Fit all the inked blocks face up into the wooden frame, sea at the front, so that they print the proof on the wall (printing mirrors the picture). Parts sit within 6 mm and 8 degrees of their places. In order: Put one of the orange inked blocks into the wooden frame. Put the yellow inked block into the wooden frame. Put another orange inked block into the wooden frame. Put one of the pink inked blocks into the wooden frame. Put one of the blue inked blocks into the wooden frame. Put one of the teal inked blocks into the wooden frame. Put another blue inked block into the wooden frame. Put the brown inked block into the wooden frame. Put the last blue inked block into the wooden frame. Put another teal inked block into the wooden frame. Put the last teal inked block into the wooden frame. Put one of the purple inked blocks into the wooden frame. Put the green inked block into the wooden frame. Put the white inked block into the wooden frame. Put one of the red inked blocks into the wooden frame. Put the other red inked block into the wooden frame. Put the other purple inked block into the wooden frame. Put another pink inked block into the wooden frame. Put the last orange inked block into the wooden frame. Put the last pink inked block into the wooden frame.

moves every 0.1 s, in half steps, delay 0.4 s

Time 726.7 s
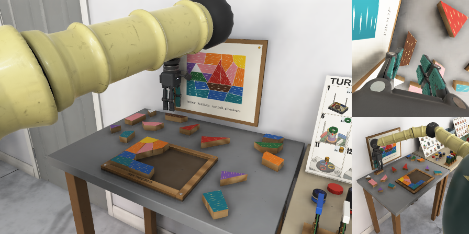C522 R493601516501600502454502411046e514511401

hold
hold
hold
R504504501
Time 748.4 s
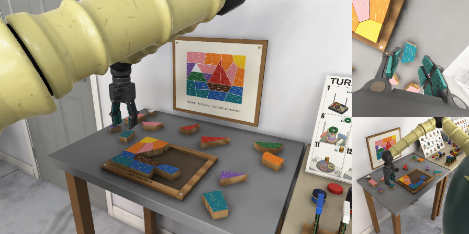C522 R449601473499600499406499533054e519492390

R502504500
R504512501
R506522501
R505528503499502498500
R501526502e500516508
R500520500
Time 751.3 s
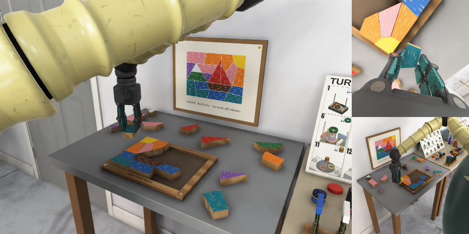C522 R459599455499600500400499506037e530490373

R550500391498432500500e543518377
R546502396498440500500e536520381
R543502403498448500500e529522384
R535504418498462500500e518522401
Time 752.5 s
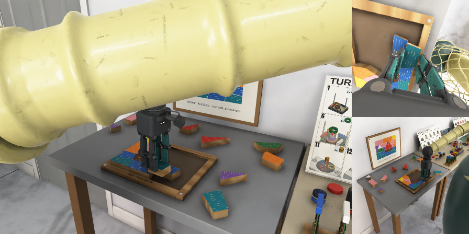C522 R482601404499600499440499420037e550501314

hold
hold
hold
R500502502
R500504502
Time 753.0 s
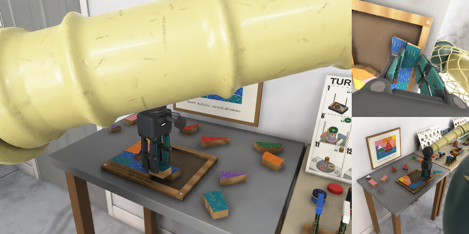C522 R483601403499600499440499420037e550501313

R500506500
R500506500
R500506502
R498506501
R498506501
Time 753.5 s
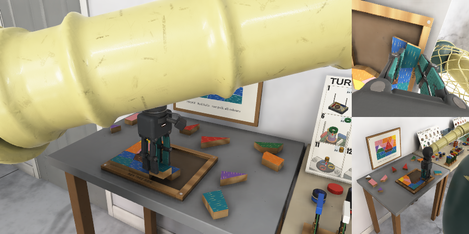C522 R483602404499600499440499420037e550501314

R499506504
R499506504
R499506504
R500506502
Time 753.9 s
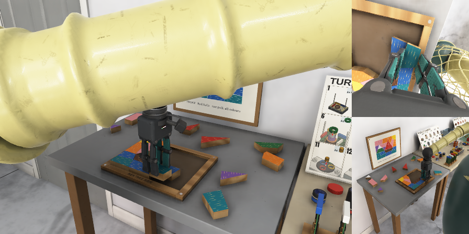C522 R483604404499600499440499420037e550501315

R500506502
R498504501
R498504500
R498506500
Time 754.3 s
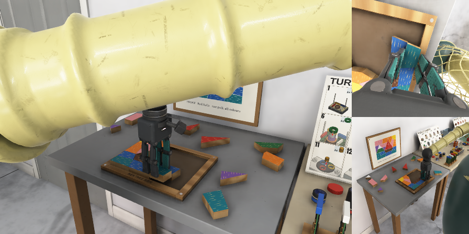C522 R483605404499600499440499420037e550502316

R500504500
R500502500
hold
hold
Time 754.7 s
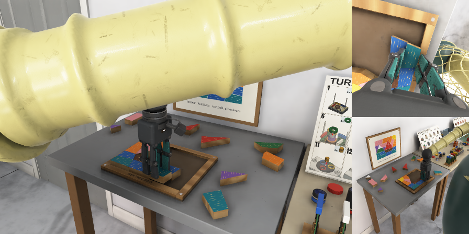C522 R483606405499600499440499420037e550502317

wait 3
R498498500
hold
R498500500500500500514
R500500500500500500508
R500500500
hold
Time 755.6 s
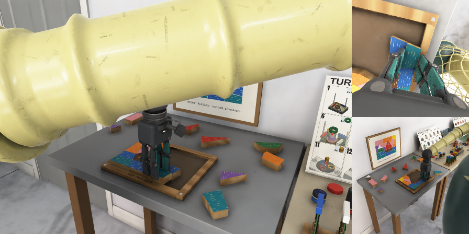C522 R483606404499600499440499420037e550502317

R498498500
R498490500
R500480498500502500505e498498491
R508470494498514500500e502498476
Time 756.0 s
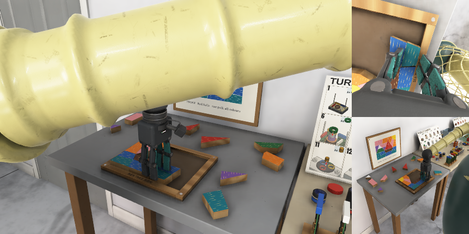C522 R483607404499600499440499420045e551502317

R518464486498530500511
R529470476500548500500
R537482468500562500512
R542490463500576500500e500524424
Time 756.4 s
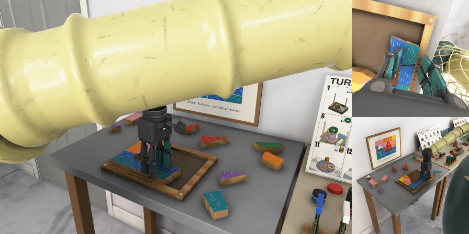C522 R484602403499600499434498425054e551502314

R545496462498586500514e500534424
R544498464498588500500
R544500465498588500503
R541500467498588500500
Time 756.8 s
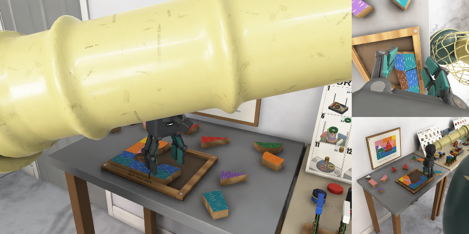C522 R493598396498600500405498468075e551504299

R539500466498588500500
R542500465498588500500e489540436
R544500464498586500500
R542504463498580500500
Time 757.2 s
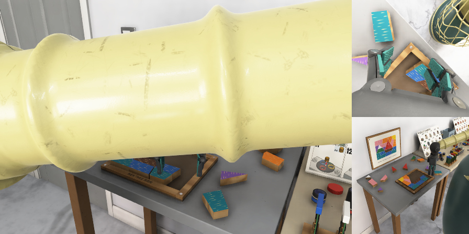C522 R501598389498600500404498526086e550511283

R541506467499572498500
R536512472499556498500
R529516476498540500500
R516516483498524500500
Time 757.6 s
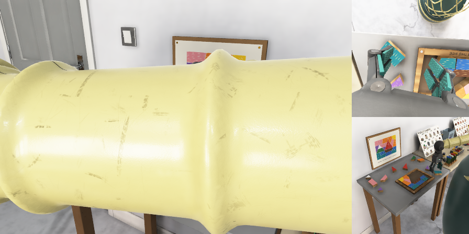C522 R511598381498600500440499580086e547520268

R508512494498512500500
R502508499
hold
hold
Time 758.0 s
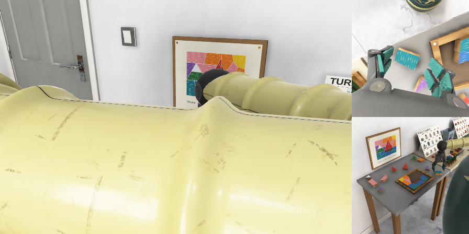C522 R517602376498600499470500595086e544526261

hold
hold
R498506501
R498512500
R500522500
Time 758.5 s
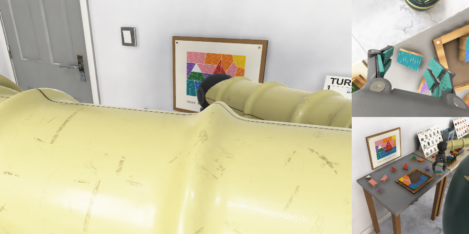C522 R518603376498600499471501596086e544527261

R500530500
R500526500502500499500
R500520502
R498516500
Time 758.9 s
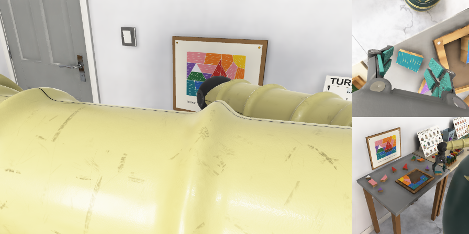C522 R518607376498600498471501596086e544526261

R498512500
hold
R500500502500500500478
hold
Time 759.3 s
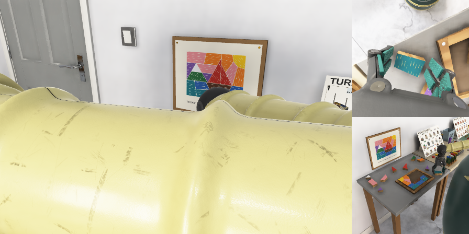C522 R518611376499600499471500596086e545527262

hold
hold
R498500500
R498498500500500500494
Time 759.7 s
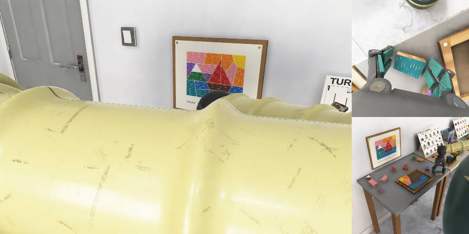C522 R518612376499600499471500596069e545526262

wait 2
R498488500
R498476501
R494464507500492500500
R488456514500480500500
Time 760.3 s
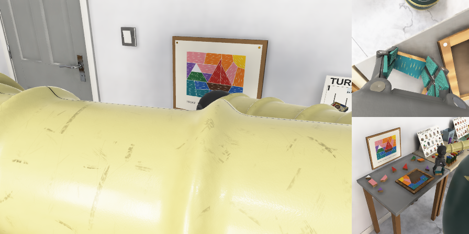C522 R518611376499600499471500596069e545527262

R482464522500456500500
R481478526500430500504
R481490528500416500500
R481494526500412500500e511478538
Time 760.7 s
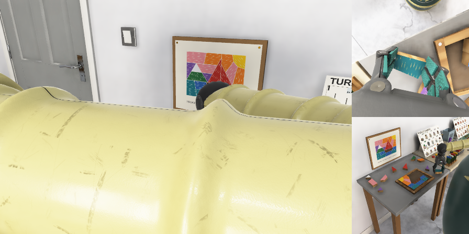C522 R517604377499600500464500593070e545525262

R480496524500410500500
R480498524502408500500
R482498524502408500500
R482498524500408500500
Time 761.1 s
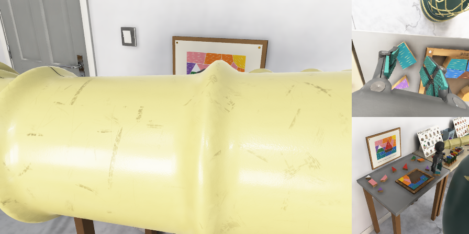C522 R512601384499600499413499549064e547519271

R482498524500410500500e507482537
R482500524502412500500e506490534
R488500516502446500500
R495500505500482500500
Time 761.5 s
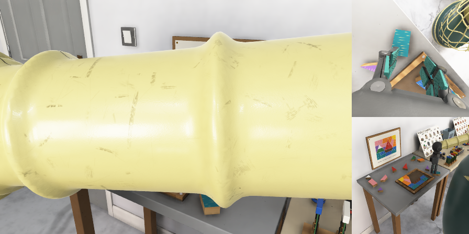C522 R508601389499600499402499480064e549513279

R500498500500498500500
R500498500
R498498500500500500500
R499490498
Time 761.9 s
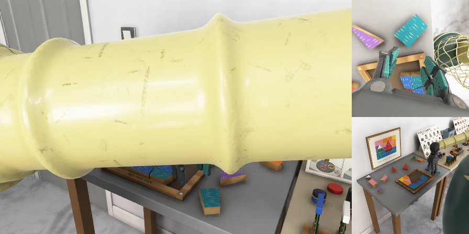C522 R506601391499600499414498449064e550511284

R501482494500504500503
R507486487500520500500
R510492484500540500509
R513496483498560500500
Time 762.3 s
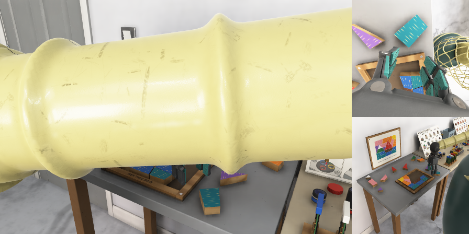C522 R506599391499600499414498450064e550511284

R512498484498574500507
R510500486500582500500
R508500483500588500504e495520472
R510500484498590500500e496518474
